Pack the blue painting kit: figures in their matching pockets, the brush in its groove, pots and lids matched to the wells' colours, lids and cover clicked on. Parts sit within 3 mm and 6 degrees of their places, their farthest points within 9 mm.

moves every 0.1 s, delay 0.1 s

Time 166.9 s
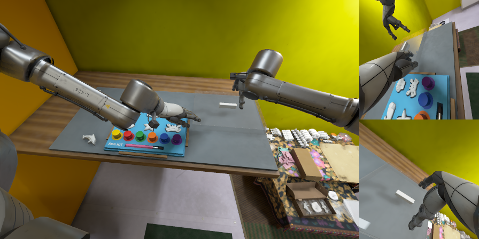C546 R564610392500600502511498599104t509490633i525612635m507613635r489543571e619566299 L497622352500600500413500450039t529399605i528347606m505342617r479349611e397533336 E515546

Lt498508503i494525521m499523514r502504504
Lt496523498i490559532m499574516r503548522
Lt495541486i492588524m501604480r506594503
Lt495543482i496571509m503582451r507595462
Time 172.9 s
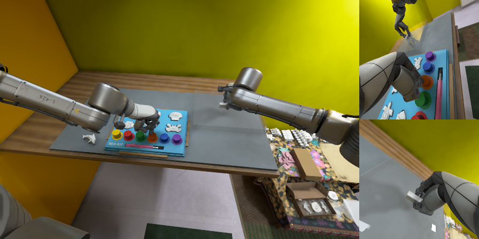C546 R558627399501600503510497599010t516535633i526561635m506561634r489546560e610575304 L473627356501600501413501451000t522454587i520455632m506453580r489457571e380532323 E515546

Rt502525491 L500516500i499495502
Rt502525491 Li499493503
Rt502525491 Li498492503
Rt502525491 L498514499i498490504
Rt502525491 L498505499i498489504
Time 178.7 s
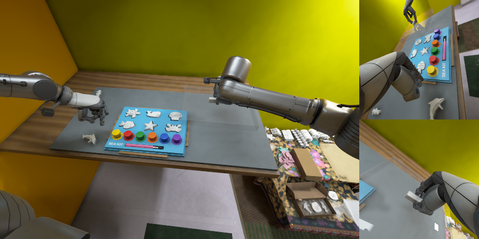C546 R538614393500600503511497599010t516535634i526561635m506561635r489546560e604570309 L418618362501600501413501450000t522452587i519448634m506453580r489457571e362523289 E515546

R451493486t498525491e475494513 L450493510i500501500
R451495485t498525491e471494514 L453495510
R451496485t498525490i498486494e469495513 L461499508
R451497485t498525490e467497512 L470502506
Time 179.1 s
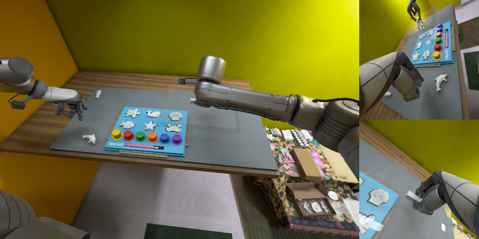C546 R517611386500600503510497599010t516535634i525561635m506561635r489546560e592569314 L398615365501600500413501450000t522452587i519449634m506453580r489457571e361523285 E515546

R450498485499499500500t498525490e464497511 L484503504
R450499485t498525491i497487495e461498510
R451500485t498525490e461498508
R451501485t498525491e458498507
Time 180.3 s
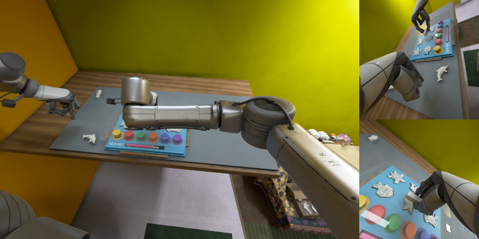C546 R469620370500600502509498600010t516535634i526561635m506561635r489546560e553572318 L394616366500600500413500450000t522452587i519449634m506453580r489457571e361523285 E515546

Rt497525490i497486494
Rt497525490
Rt497525490
Rt497525491
Rt497525491
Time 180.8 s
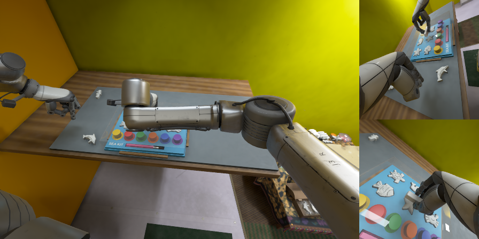C546 R469620370500600502509498600010t516535634i525561635m506561635r489546560e554571318 L394616366500600500413500450000t522452587i519449634m506453580r489457571e361523285 E515546

R502500500t497525491
Rt497525491m500490495
Rt497525491
Rt497525490
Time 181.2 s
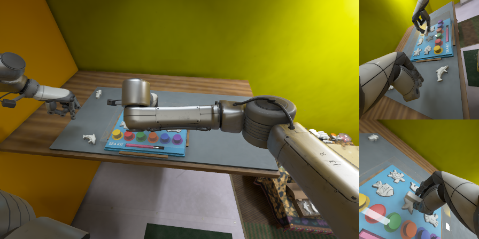C546 R469620370500600502509498600010t516534634i525561635m507561635r489546560e554571318 L394616366500600500413500450000t522452587i519449634m506453580r489457571e361523285 E515546

Rt497525490
Rt497525490
R501502502500501500500t496525491e497494501
R501503503500502500500t496525491e495489502
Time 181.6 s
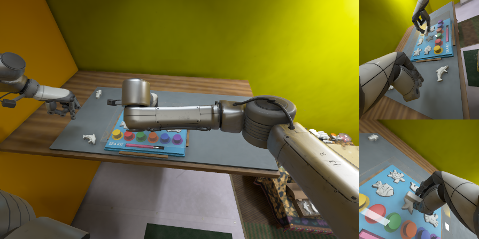C546 R469620370500600502510498599010t516535634i525561635m507561635r489546560e554571318 L394616366500600500413500450000t522452587i519449634m506453580r489457571e361523285 E515546

R501504503t496525491e497488502
R501505501t496525491e497491502
R501506501t496525490
R501505501t496525490
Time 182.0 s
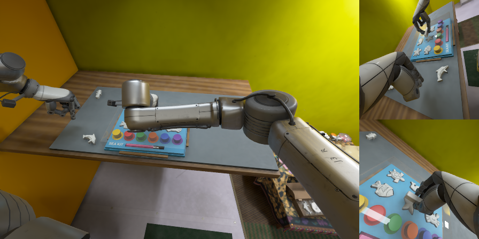C546 R469622371500600502511498599010t516534634i525561635m507561635r489546560e553568319 L394616366500600500413500450000t522452587i519449634m506453580r489457571e361523285 E515546

R501505501t496525490
R501505500t496525491
Rt496525491
Rt496525491
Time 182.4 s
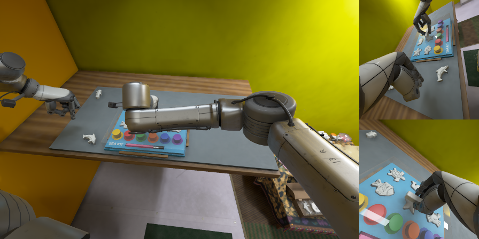C546 R469623371500600502511498599010t516534634i525561635m507561635r489546560e553569319 L394616366500600500413500450000t522452587i519449634m506453580r489457571e361523285 E515546

Rt496525491i498487495
Rt496525490
R501502501t496525490
R501505501t496525490
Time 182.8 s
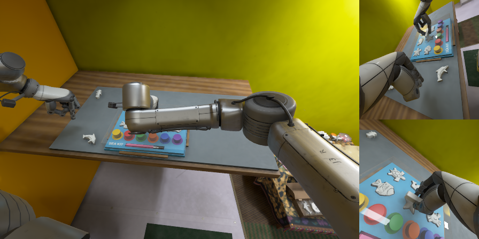C546 R469623371500600502511498599010t516535634i527561635m507561635r489546560e553569319 L394616366500600500413500450000t522452587i519449634m506453580r489457571e361523285 E515546

R500508501t496525491
R501510501t496525491
R501513501t496525491
R501516501t496525491e497498500
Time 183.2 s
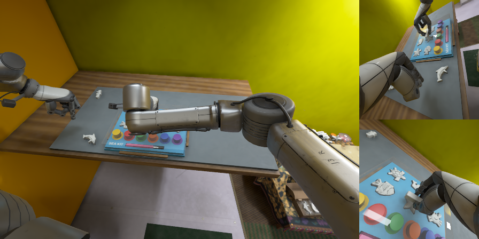C546 R469624371500600503511497599010t516535633i527561635m507561635r489546560e553570319 L394616366500600500413500450000t522452587i519449634m506453580r489457571e361523286 E515546

R501517501t503526490m499489494e498497500
Rt503526490e497499500
Rt503526490
Rt503526491
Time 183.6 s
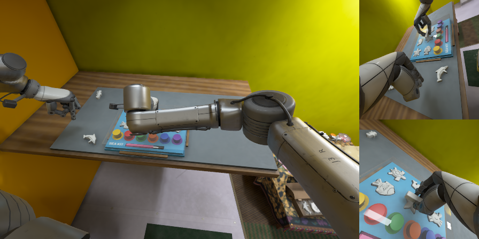C546 R469625372499600502511498599010t516535633i527561635m507561634r489546560e552568320 L394616367500600500413500450000t522452587i519449634m506453580r489457571e361523287 E515546

Rt503526490
R501513501t501513496i498494498m499494498
R501507501t500500499i500499500m500499500
R501503501t500499500i500501500m500501500
R501501501
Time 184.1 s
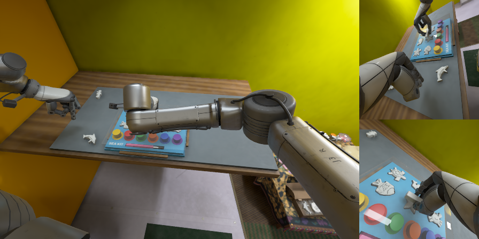C546 R469625371500600502511498599012t516532633i526561635m507562634r489546560e553568319 L394616366500600500413500450000t522452587i519449634m506453580r489457571e361523286 E515546

R501499500t500501500i500502500m500502500
R501497500t500500499i500502500
R501490501t499496500i500506500m500505500
R501480501t499492500i500512500m500510500r500498505
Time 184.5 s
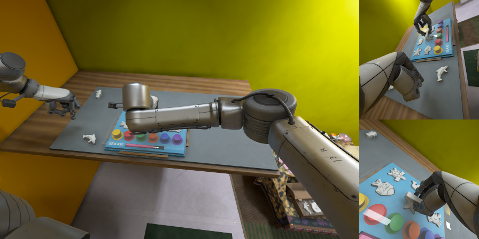C546 R469622371500600502511498599017t515531633i527564635m507565634r489546560e553567319 L394616366500600500413500450000t522452587i519449634m506453580r489457571e361523285 E515546

R508475496t498490501i500514500m500513501r500497507
R521473488t498489501i499513500m500513501r500497507e523481504
R534474482t498489500i499511500m500512500r500499506e534480504
R541474478t499492500i499509500m500509500r500500504
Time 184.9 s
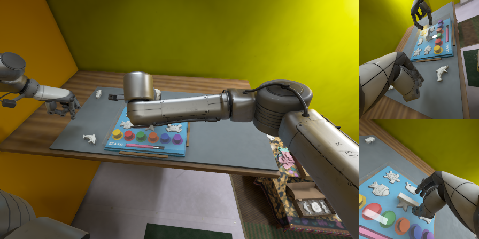C546 R477611366500600503511497599046t513518634i526581635m507581635r489543568e563560321 L394616366500600500413500450000t522452587i519449634m506453580r489457571e361523285 E515546

R542477476t499496500
R541480477t500500501r500500502
R536484479t500501500r500500501
R530489483
